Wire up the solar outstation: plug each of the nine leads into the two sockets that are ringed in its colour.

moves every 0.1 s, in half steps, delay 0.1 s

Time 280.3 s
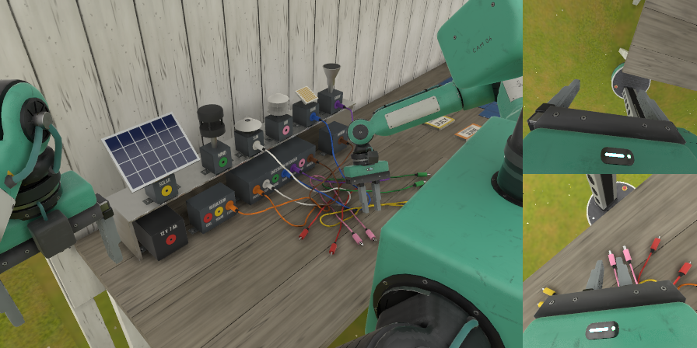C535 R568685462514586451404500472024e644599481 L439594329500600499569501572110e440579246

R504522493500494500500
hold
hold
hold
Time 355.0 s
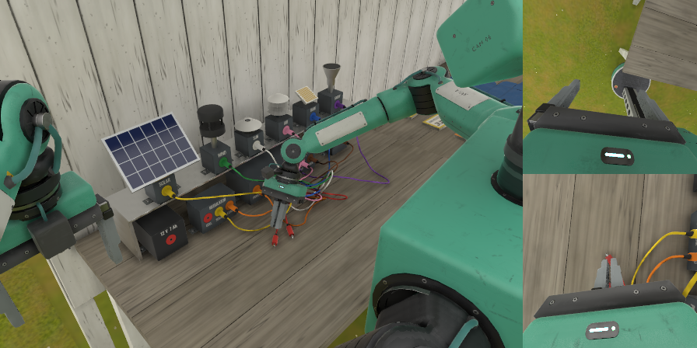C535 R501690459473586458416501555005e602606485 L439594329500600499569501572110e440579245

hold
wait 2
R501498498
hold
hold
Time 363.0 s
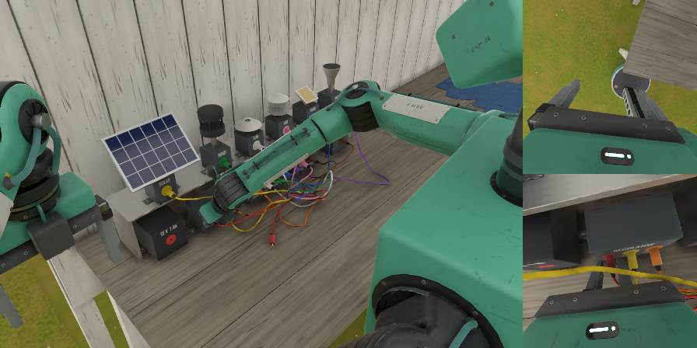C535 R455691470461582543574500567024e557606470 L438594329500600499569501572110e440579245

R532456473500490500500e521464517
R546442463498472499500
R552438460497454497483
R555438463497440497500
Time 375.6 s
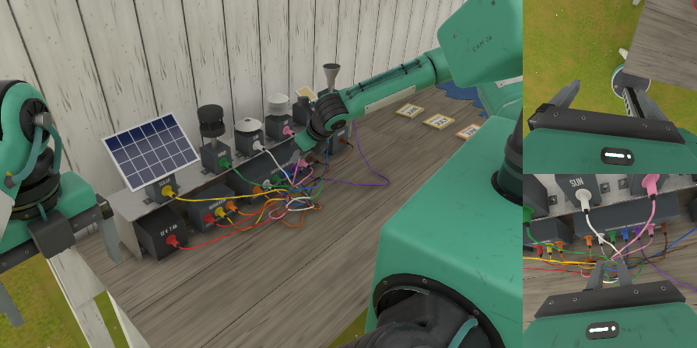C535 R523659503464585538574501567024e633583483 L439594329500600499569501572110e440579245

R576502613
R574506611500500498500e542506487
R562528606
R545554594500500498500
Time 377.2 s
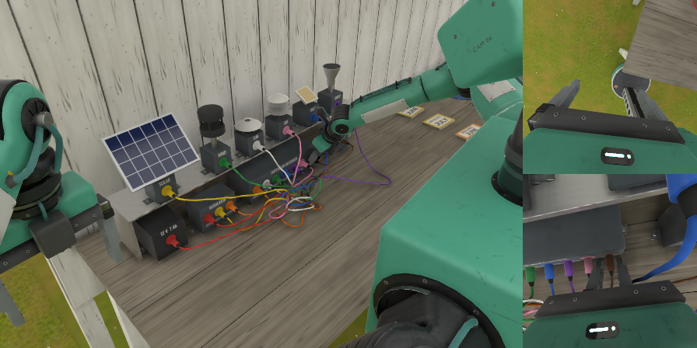C535 R537690544466587537574500568024e627595485 L439594329500600499569501572110e440579246

hold
R500500498
hold
R500498498
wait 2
R501498498500500500496
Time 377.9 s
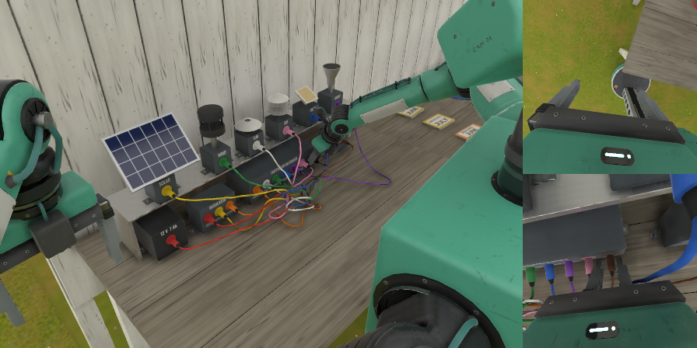C535 R537690544466587537574500568024e627595485 L439594329500600499569501572110e440579246

hold
hold
hold
R502500500
R502506501
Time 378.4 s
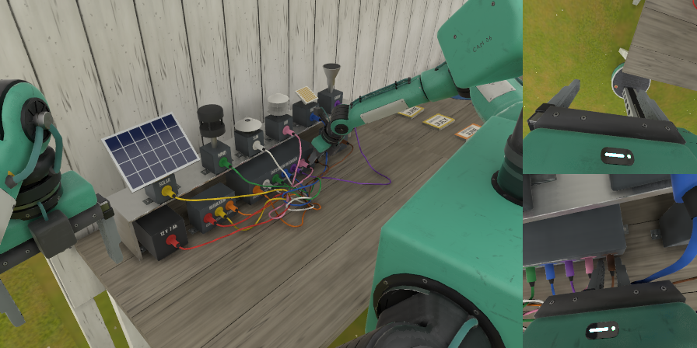C535 R537690544466587537574500568020e626595485 L439594329500600499569501572110e440579246

R502508501500500500480
hold
hold
hold
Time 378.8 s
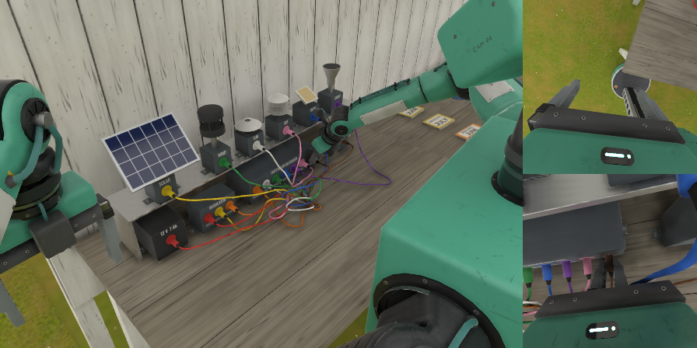C535 R537691544466587537574500567013e626596485 L439594329500600499569501572110e440579246

R500500500502500501500
R498500500505500505500
R495500505500500500500e496514499
R492500510489500490500e476516502
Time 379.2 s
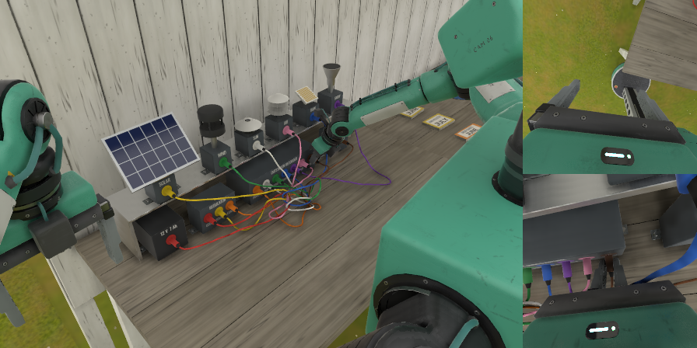C535 R537691544465586538574500567013e626597485 L439594329500600499569501572110e440579246

R489500513492500494500e472508503
R486504516508500508500
R486504516513500511500
R487502516502500501500
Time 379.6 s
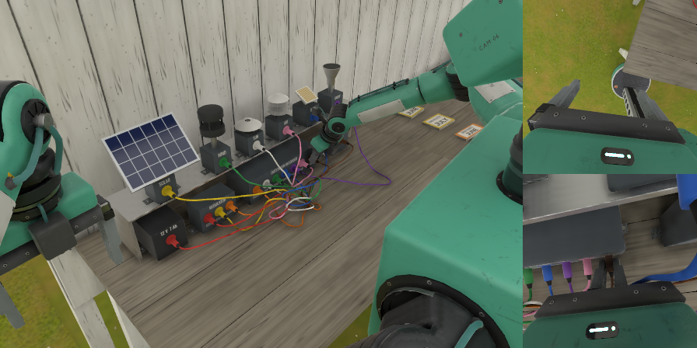C535 R537691544466586537574500567013e626598485 L439594328500600499569501572110e440579246

R492500510
R500500500503500505500
R503500495506500509500
hold
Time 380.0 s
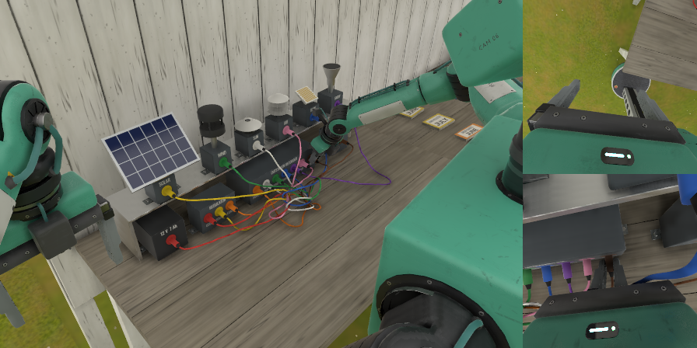C535 R537691544466586537574500567013e627598485 L438594329500600499569501572110e440579246

hold
hold
hold
R499498496502498501511
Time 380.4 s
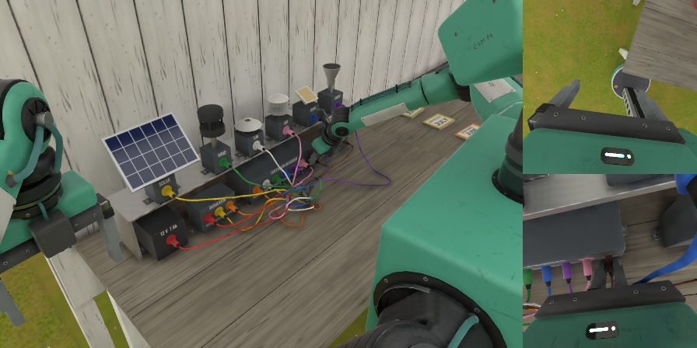C535 R537691544465586538574500567013e627598485 L439594329500600499569501572110e440579245

hold
hold
hold
R509488494
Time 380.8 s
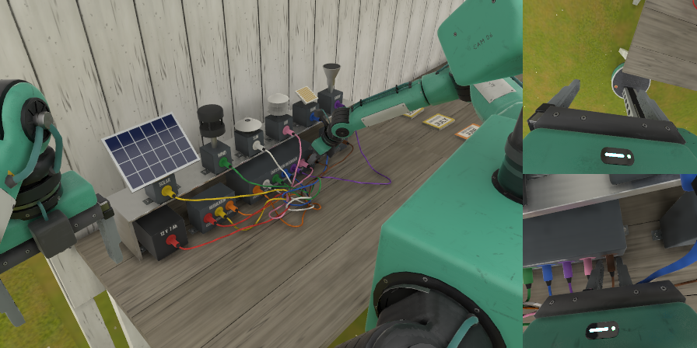C535 R537691544465585539574500567024e628598485 L439594329500600499569501572110e440579245

R518466483
R528444470e546474493
R535432460e554470486
R542426454e565474481
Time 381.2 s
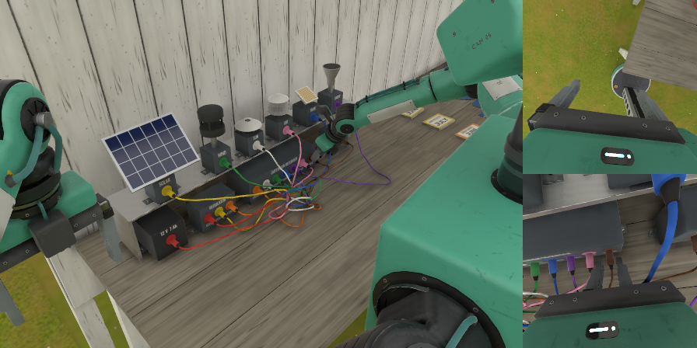C535 R541683540465585539574500568024e637593483 L439594329500600499569501572110e440579245

R550420446e578482474
R556418438e590484465
R562420435
R563430432498502499500
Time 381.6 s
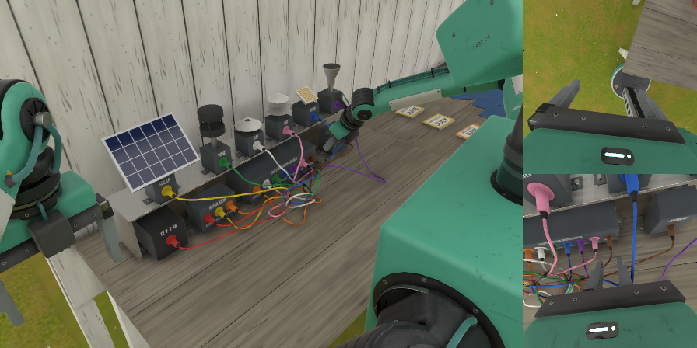C535 R550667529464585539573500568024e656590476 L438594329500600499569501572110e440579245

R555428441
R543444452
R535456460
R524472473
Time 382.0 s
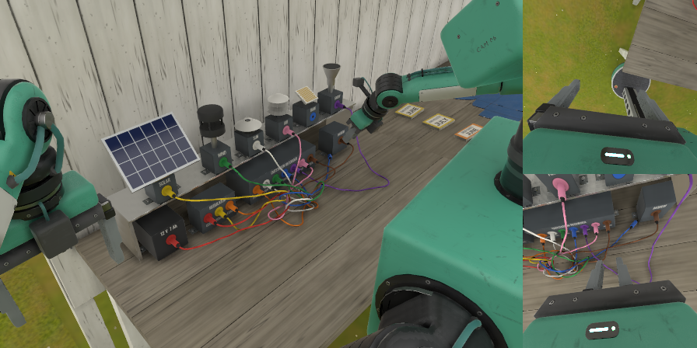C535 R562654517465585539574500567024e670593467 L439594329500600499569501572110e440579246

R513486486
hold
hold
R500498498
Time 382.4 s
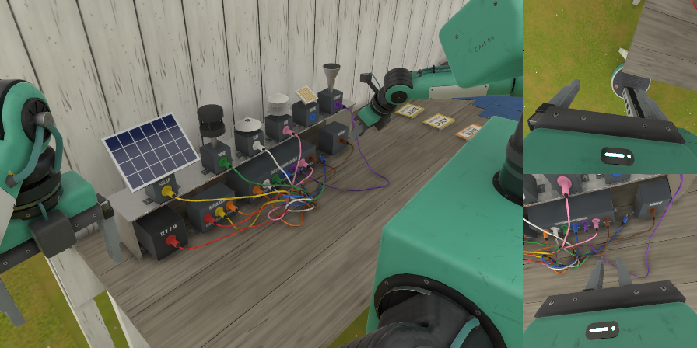C535 R564652515465585539574500567024e672593466 L439594329500600499569501572110e440579246

R500510508
R501530527500502500500
R496544549500504500500
R485546572500508500500
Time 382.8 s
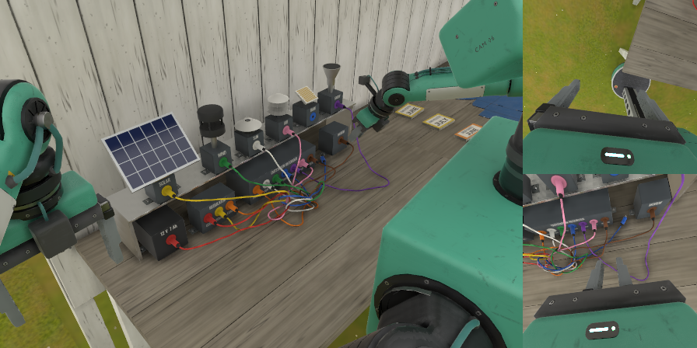C535 R564657520465585539575500566024e669593468 L439594329500600499569501572110e440579246

R472540592500508500507e428480543
R463532606500510498500
R458526612500512498500
R455530608500512498500
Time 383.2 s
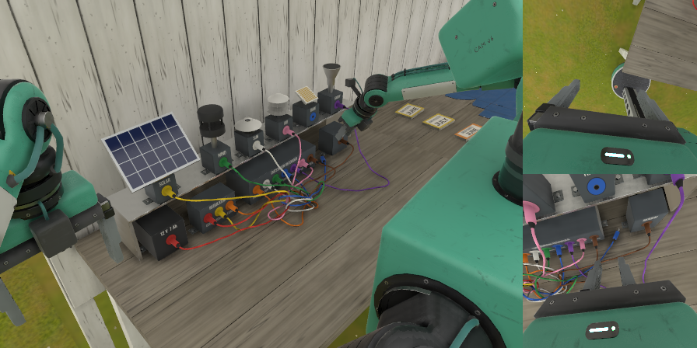C535 R556665542469586540579500561031e652589478 L439594329500600499569501572110e440579246

R459544591500510500500
R468568562500510500500e408520530
R478582536500508500500e425528521
R485578520500506500500e437528514
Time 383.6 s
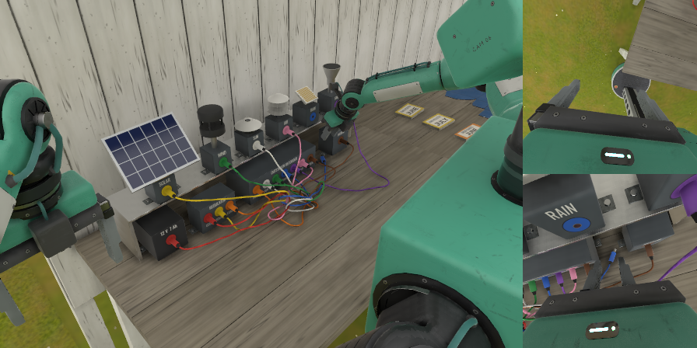C535 R549678557473587541583500555031e633593484 L439594329500600499569501572110e440579246

R489564513
R492546508
R497528505502502500500
R500512502
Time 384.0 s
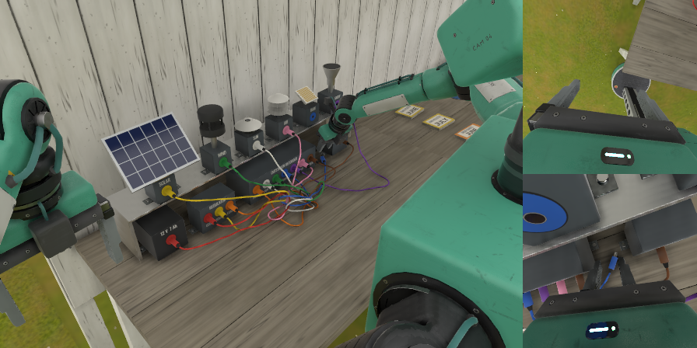C535 R547690559474587542584500554031e626598485 L439594329500600499569501572110e440579245

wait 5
R501496498
hold
hold
hold
R504520501500502500500
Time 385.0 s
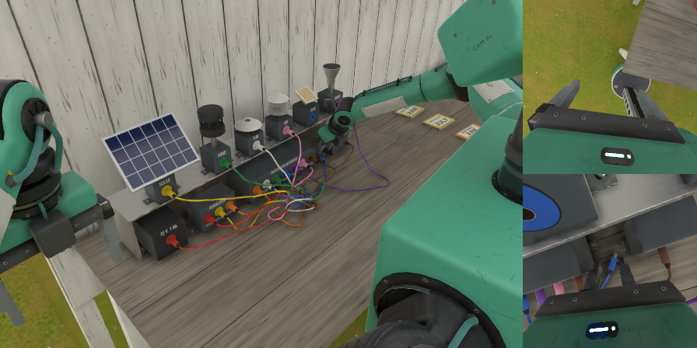C535 R547690559474587542585500553031e626598485 L439594329500600499569501572110e440579245

R506542507500506500500
R505552505
R502544501
R501530498
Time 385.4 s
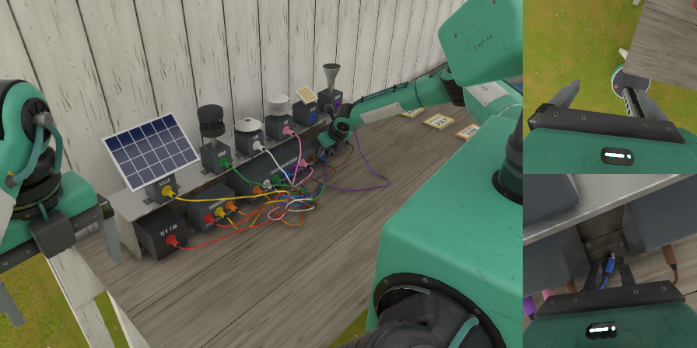C535 R548698561475587543586500551031e622603485 L439594329500600499569501572110e440579245

R501518498
R502506500
Re490500501
hold
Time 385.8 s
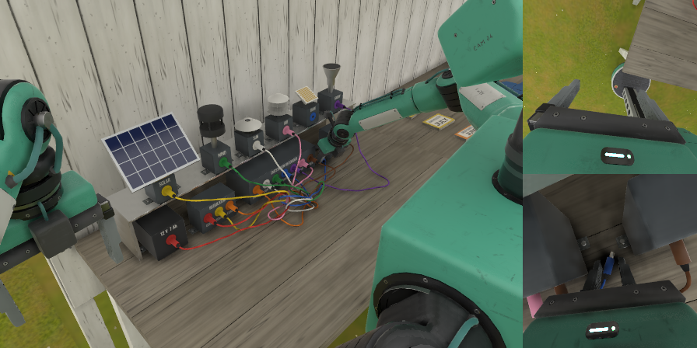C535 R548702561475587543586500551031e621604485 L439594329500600499569501572110e440579245

R501502498500500500469
hold
hold
hold
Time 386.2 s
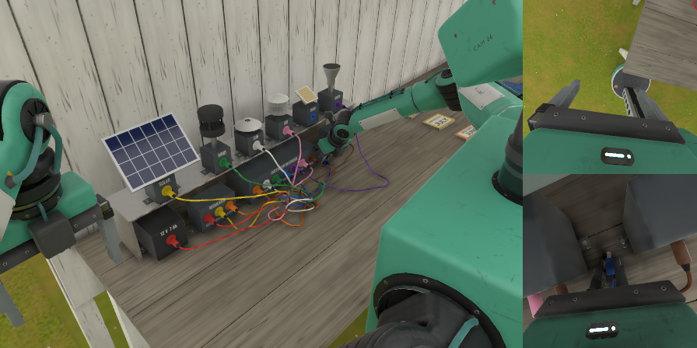C535 R547702561474586543586500551013e621604485 L439594329500600499569501572110e440579245

hold
hold
R520490482
R534474464
R540448455500496500500
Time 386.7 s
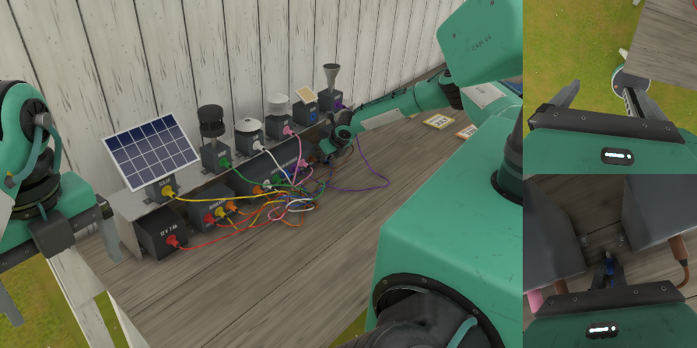C535 R551700557475587543586500551013e627601485 L438594329500600499569501572110e440579246

R534426454500492502500
R522402465500488502500e568458485 Le499498502
R509388477500484502500e554456484
R494386485500482500500
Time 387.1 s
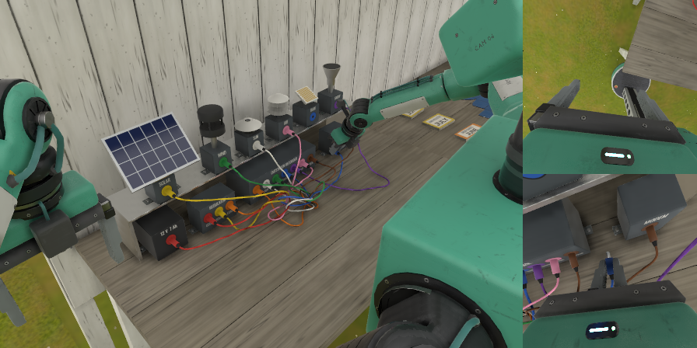C535 R555681550470586542582500558013e642593481 L439594329500600499569501572110e440579245

R489394488502482500500
R478418485502486501500
R468438481500490502500
R465458492500494500500
